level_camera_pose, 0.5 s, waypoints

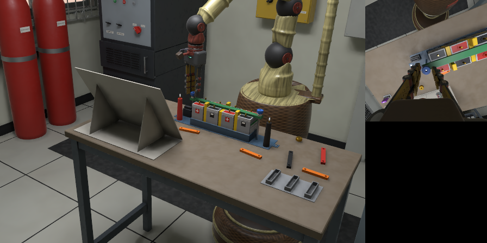R 61 565 1542, -1 100 1, 62 1 -79, 34. Base. Camera 713, 1 42 91, 100 -2 0
R515641636499600501562501421034 B500500500

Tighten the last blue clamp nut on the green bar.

R515641636499600501596501470034
